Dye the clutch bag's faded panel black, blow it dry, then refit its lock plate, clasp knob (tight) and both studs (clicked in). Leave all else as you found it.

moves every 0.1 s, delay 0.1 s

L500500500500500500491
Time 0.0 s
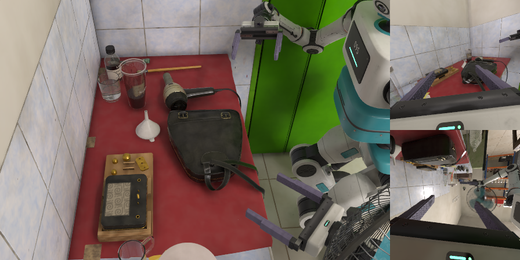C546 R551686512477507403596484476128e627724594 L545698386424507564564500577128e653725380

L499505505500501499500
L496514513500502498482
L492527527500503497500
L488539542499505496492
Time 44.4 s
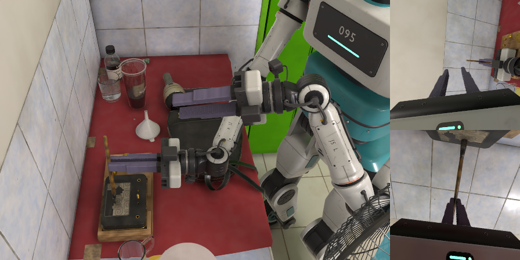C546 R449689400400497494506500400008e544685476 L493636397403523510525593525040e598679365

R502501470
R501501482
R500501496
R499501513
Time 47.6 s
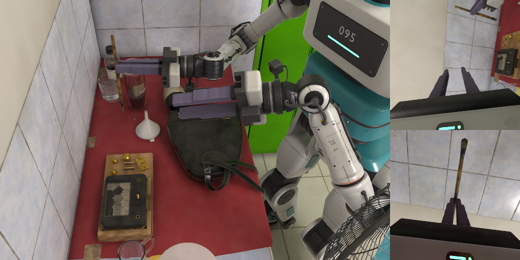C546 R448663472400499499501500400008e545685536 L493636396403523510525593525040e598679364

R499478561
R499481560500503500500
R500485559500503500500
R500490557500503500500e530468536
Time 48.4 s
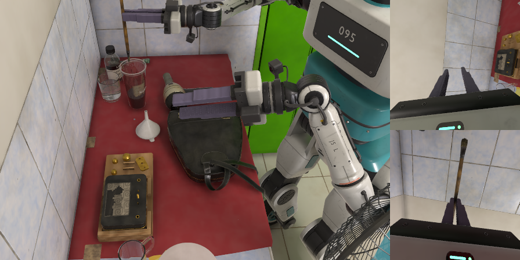C546 R447652519400501503497500400008e564658572 L493636397403523510525593525040e598679364

R500500507
hold
hold
R500509500
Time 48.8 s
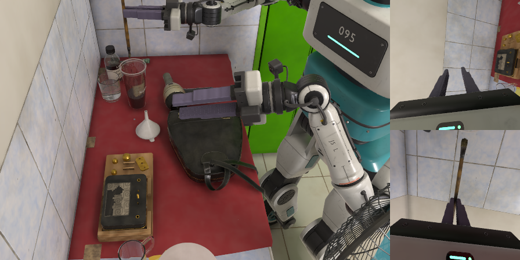C546 R447652522400501505495500400008e567659573 L493636396403523510525593525040e598679364

R500521500
R499535500
R500546500
R500551500
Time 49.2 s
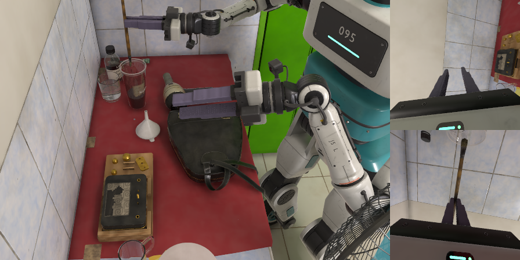C546 R447663522400500505495500400008e569663571 L493636396403523510525593525040e598679364

R500551500
R500546500
R501540500
R501536499
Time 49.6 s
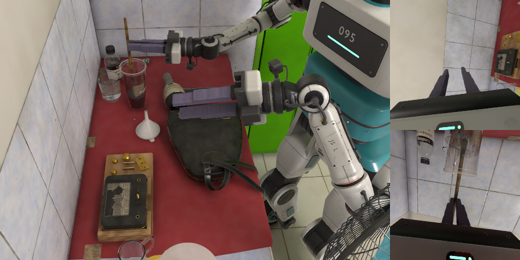C546 R447684522400500505495500400008e576675563 L493636396403523510525593525040e598679364

R500532499
R500524500
R500514500
R500506500
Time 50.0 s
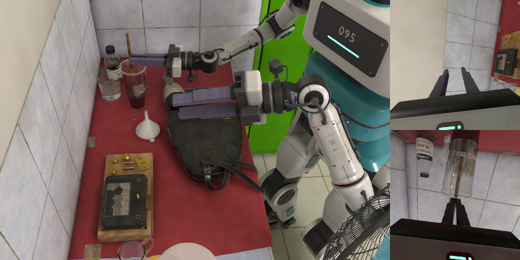C546 R447696522400500505495500400008e579682556 L493636396403523510525593525040e598679364

hold
R500495501
R500488501
R500473501
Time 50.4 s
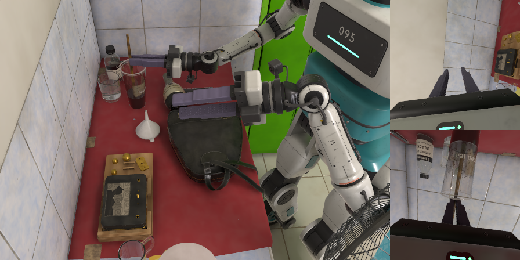C546 R447696522400501505495500400008e579682556 L493636396403523510525593525040e598679365

R500458501
R500447500
R500443500
R500441500
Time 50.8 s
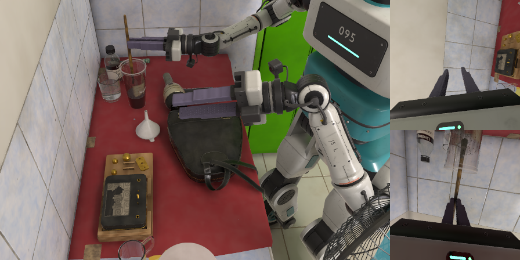C546 R447677523400501505495500400008e575674564 L493636396403523510525593525040e598679364

R500442498
R499448494
R499458487500500501500
R498477472e467486499
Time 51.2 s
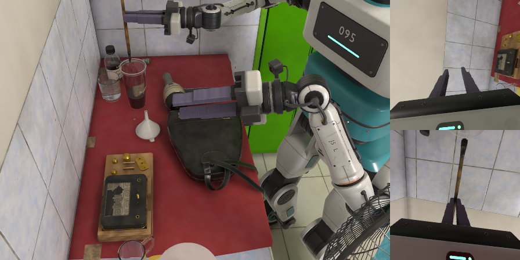C546 R447653521400501504496500400008e567661572 L493636396403523510525594525040e598679364

R498496458500499501500
R497509452500498501500
R497515451e470525471
R498519447499498500500e479541460
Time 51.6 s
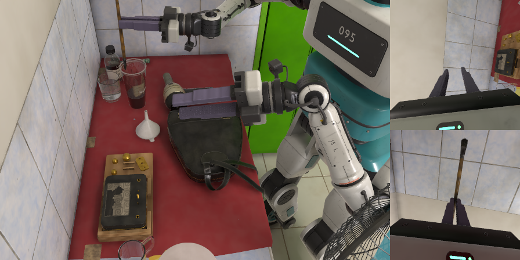C546 R446652503400499504496500400008e551658568 L493636396403523510525593525040e598679365

R498521441500497500500e483545452
R497522438500496501500
R497522438
R498522438500497501500
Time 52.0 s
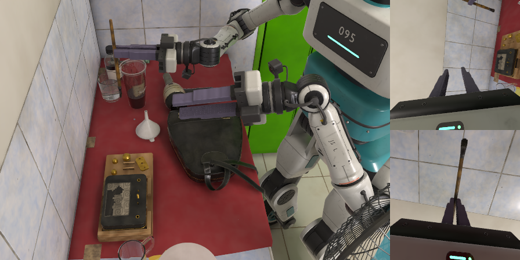C546 R445661477400499501499500400008e543677547 L493636396403523510525593525040e598679365

R498523439500497501500
R498523440500497500500
R498523440500497500500
R498523440500497500500
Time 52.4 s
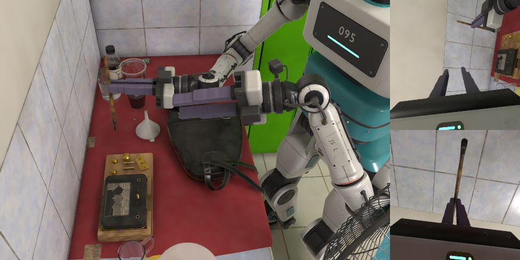C546 R444671451400497498502500400008e540687523 L493636396403523510525593525040e598679365

R498523440500497500500
R498522444500497500500
R498522451
R498521465500498500500
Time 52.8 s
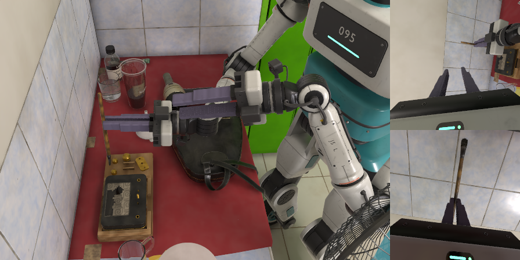C546 R443680425400496494506500400008e539689501 L493636396403523510525593525040e598679365

R499520482
R499516494
R500511499
R500506500
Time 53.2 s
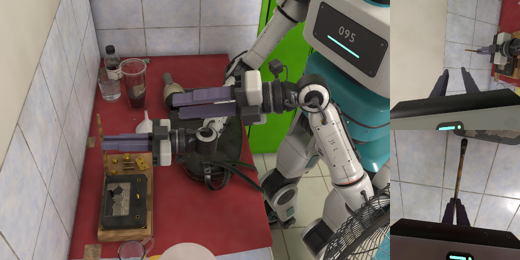C546 R442687418400496493507500400008e539688491 L493636397403523510525593525040e598679365

hold
hold
hold
hold
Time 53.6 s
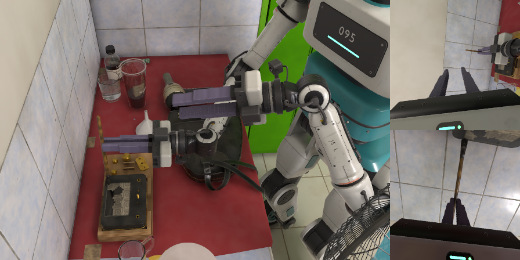C546 R442688417400496493507500400008e539688491 L493636396403523510525593525040e598679364

R500502501
R500503501
R500503500
R500502500
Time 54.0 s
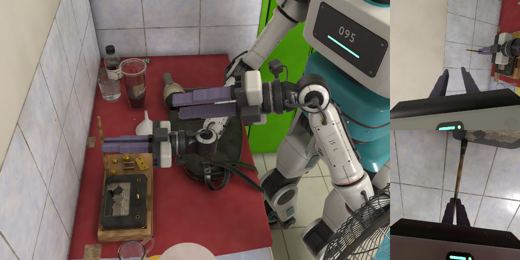C546 R442689418400496493507500400008e539688491 L493636396403523510525593525040e598679364

R500503500
hold
R500504500
R499505500
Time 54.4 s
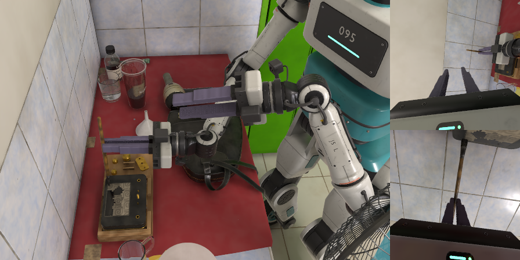C546 R443690418400495493507500400008e540688491 L493636396403523510525594525040e598679364

R499506500
R500500500
hold
hold
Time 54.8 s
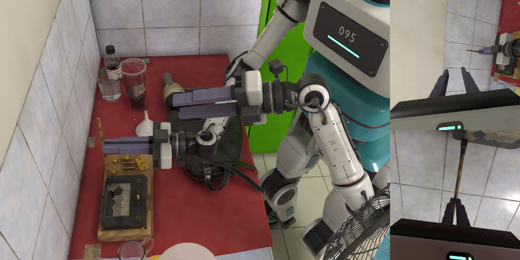C546 R443690418400496493507500400008e540688491 L493636396403523510525593525040e598679364

hold
hold
hold
R499501486
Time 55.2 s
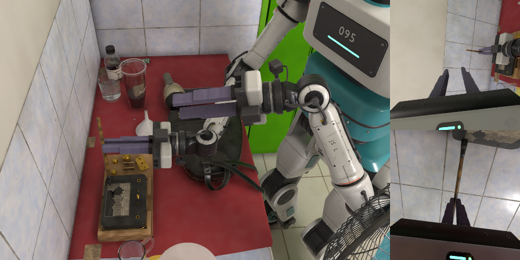C546 R443690418400496493507500400008e540688491 L493636396403523510525593525040e598679364

R499501475
R500501480
hold
R500502506
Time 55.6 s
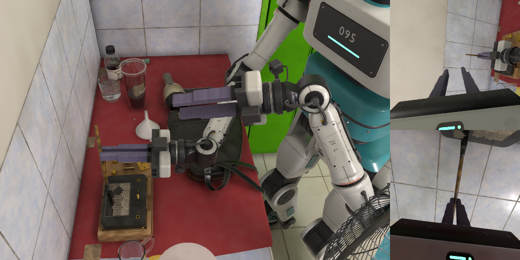C546 R442690411400495494506501400008e539686484 L493636396403523510525593525040e598679365

R499502514
R498502518
R498502518
R499502512
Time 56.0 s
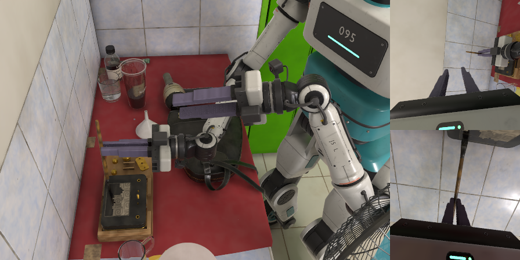C546 R442690416400496493507499400008e539687489 L493636396403523510525593525040e598679364

R499501505
R499499502
R501496502
R510496502
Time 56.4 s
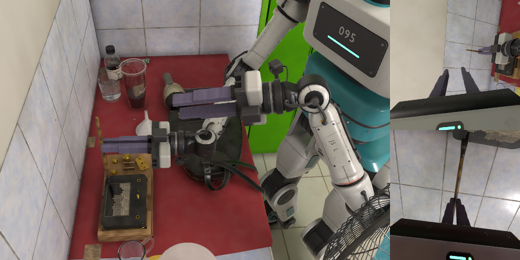C546 R442689418400496493507500400008e539688491 L493636396403523510525593525040e598679364

R518499502
R514502500
R505504498
R502503486
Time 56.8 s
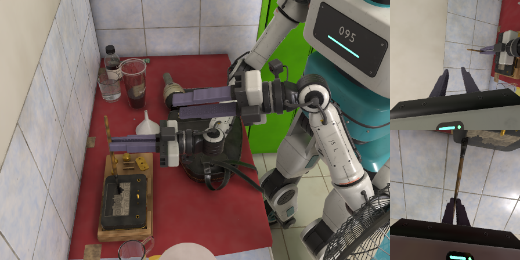C546 R447689418400496493507500400008e542690493 L493636397403523510525593525040e598679364

R502502474
R502502467
R502502467
R502502467
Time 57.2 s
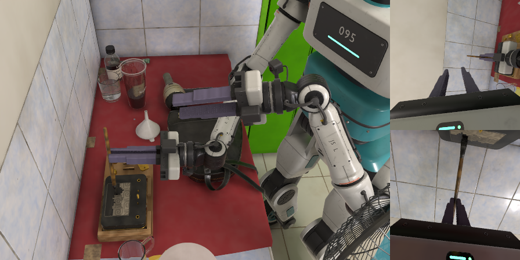C546 R448690407400495494506501400008e542687483 L493636396403523510525593525040e598679365

R502502468
R502502468
R503502470
R502501481
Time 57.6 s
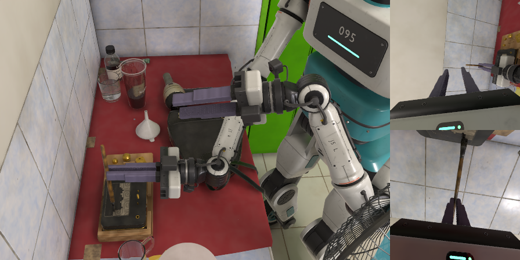C546 R449690393400495494506501400008e543681469 L493636397403523510525593525040e598679365

R500502495
R498502513
R497501527
R497501534
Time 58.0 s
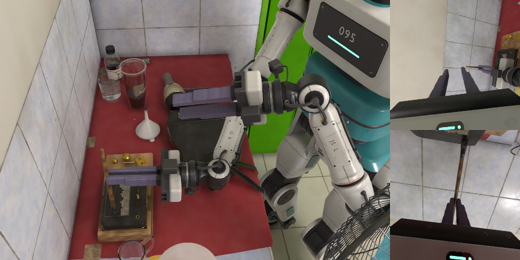C546 R449690394400496493507499400008e543679466 L493636396403523510525593525040e598679365

R497502534
R497502534
R496502535
R496502535
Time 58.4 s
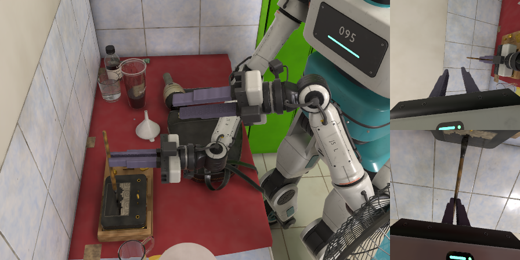C546 R448690408400496492508500400008e542687481 L493636396403523510525593525040e598679364

R497500531
R499500520
R499500508
R499498501
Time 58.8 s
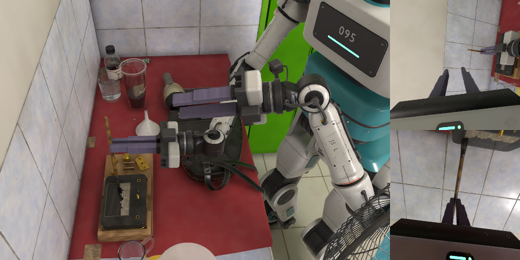C546 R448690418400496492508500400008e542690493 L493636397403523510525594525040e598679364

R501495500
R510495501
R518498502
R514502501
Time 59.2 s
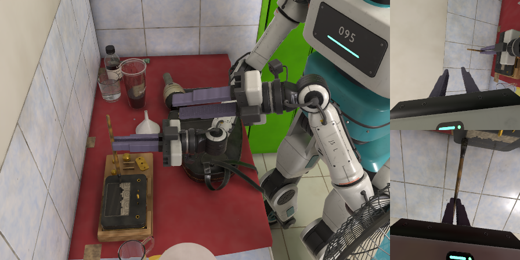C546 R450689419400497493507500400008e543690493 L493636396403523510525593525040e598679364

R504505498
R501504486
R502502473
R502502467
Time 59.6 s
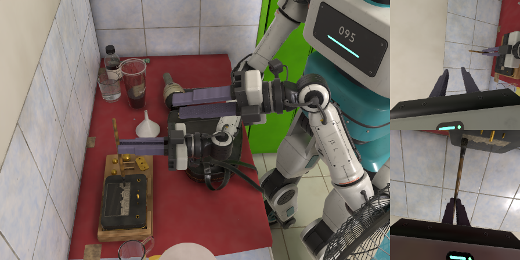C546 R453690415400495494506501400008e545691492 L493636397403523510525594525040e598679365

R502502467
R502502468
R503502468
R503501467
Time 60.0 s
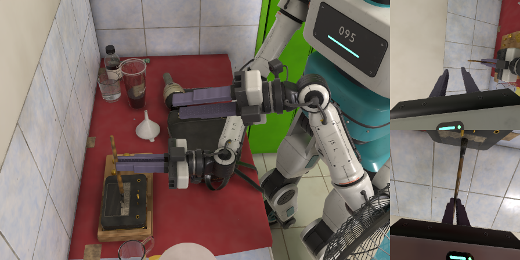C546 R454690401400496494506501400008e545687478 L493636397403523510525593525040e598679365

R502500470
R501500482
R500500496
R499501513
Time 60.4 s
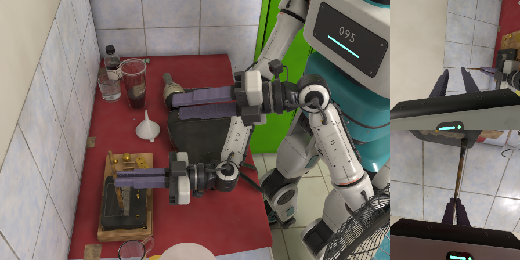C546 R455690391400496493507500400008e546680465 L493636396403523510525593525040e598679365

R498501527
R497501533
R497500533
R497500532
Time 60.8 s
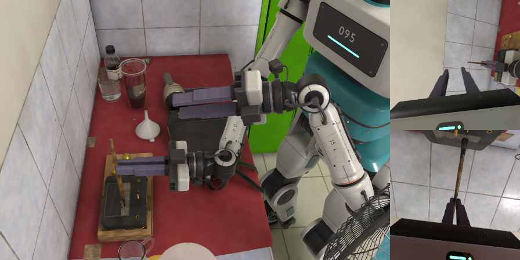C546 R454690402400497493507500400008e545686476 L493636397403523510525594525040e598679364

R497501533
R497501533
R498500530
R499501519
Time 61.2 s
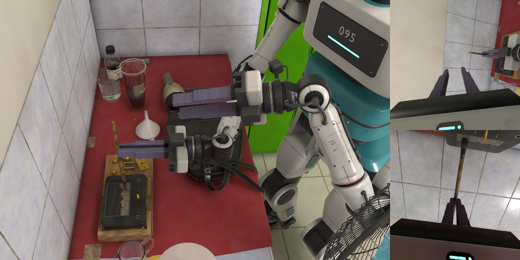C546 R453690416400496493507500400008e545691490 L493636396403523510525593525040e598679364

R499501504
R500501487
R502501474
R503501467
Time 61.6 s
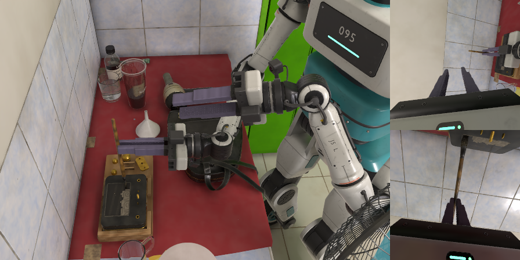C546 R453690415400495494506501400008e545691492 L493636397403523510525593525040e598679364

R503501466
R502501467
R502501468
R502501467
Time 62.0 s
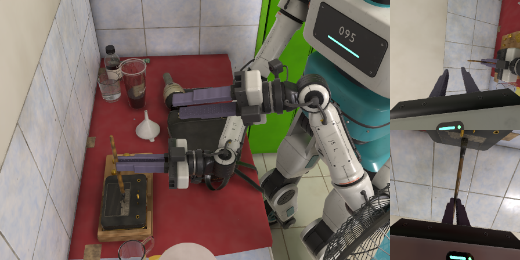C546 R454690401400495494506501400008e545687478 L493636397403523510525593525040e598679365

R503501469
R502501481
R500501496
R498501514
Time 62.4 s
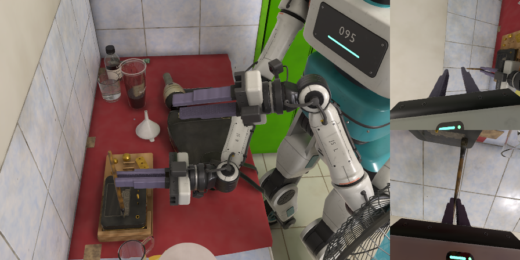C546 R455690390400496493507500400008e546680465 L493636396403523510525593525040e598679365

R497501527
R497501533
R497501533
R497501533
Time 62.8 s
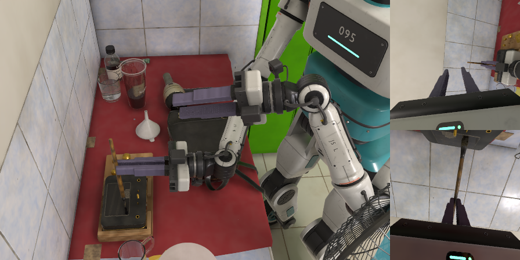C546 R454690401400496492508499400008e545686476 L493636397403523510525594525040e598679364

R497501534
R497501534e497507533
R498501531
R498501519
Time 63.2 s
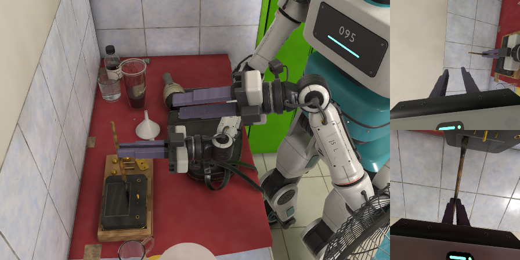C546 R453690415400497493507500400008e545690490 L493636396403523510525593525040e598679364

R499501507
hold
hold
hold
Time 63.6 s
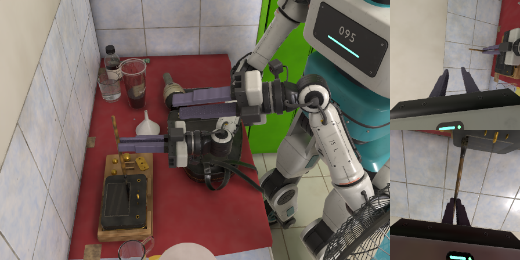C546 R453690419400496493507500400008e544691495 L493636396403523510525593525040e598679364

R500500500
R500497500
R500492500
R499482504
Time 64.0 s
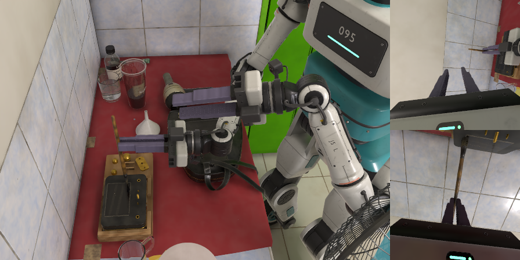C546 R453689419400496493507500400008e544691495 L493636396403523510525593525040e598679364

R499476507
R499483506
hold
hold
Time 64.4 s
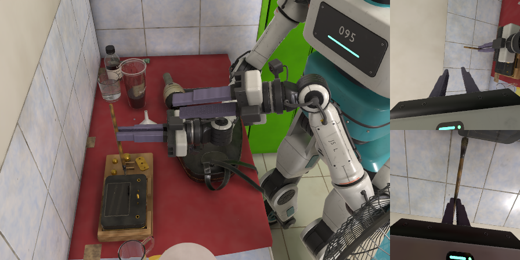C546 R452682421400496493507500400008e543691497 L493636397403523510525594525040e598679365

hold
R499498509497500498500
R497496521493501496500
R493496537487502492500
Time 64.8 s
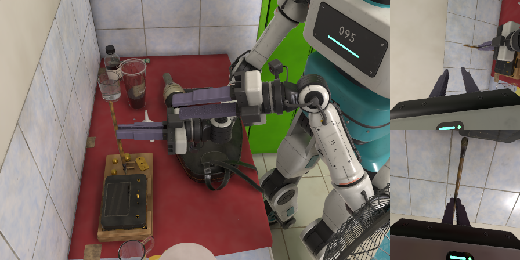C546 R452681424400498493507497400008e543691498 L493636396403523510525593525040e598679364

R491495550483502489500
R490495557481502488500
R491496559480503488500
R491498559480504488500
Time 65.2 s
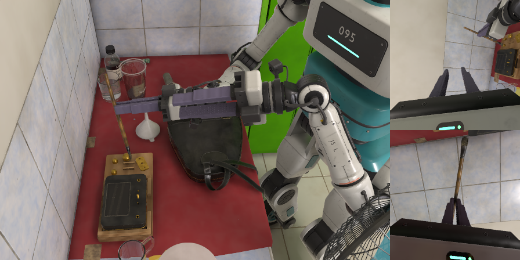C546 R448679446401513494502470405008e545692512 L493636397403523510525593525040e598679364

R492500560480505487500
R494502561480507487500
R496504560480508486500
R497505559479508486500
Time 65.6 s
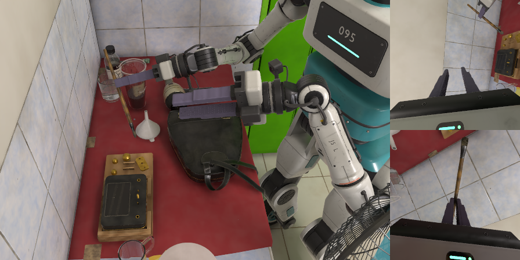C546 R445680472405531495486443419008e549690530 L493636397403523510525593525040e598679364

R499506559479509486500
R501507559480510486500e513494522
R503508559481511486500e513496516
R506509559480513485500e511496513
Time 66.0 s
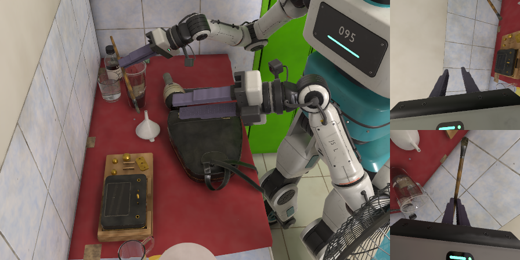C546 R445682498413548494463427443008e554686543 L493636396403523510525593525040e598679364

R509510560480515485500e508497509
R512512559481516485500e507499505
R514515558482517485500e505499503
R517516556483519485500e502499502
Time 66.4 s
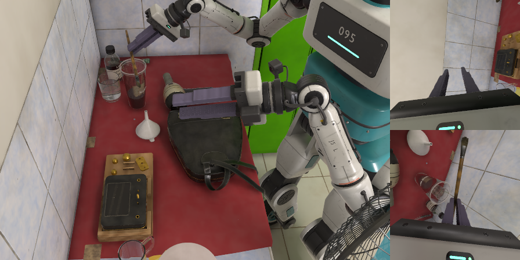C546 R450687524425565495437426477008e559685547 L493636396403523510525593525040e598679364

R520516554485520485500e500498502
R521515552486520485500e497496503
R522513551486521485500e494494505
R523511548487521485500e492493506
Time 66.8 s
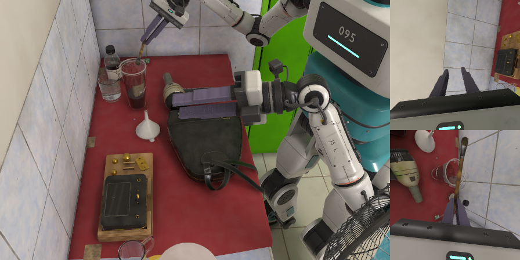C546 R459694548440580497421441515008e560684548 L493636396403523510525593525040e598679364

R524511544488521485500
R524515540489523485500
R524520534491524485500e498491510
R523528527493524485500e503492511
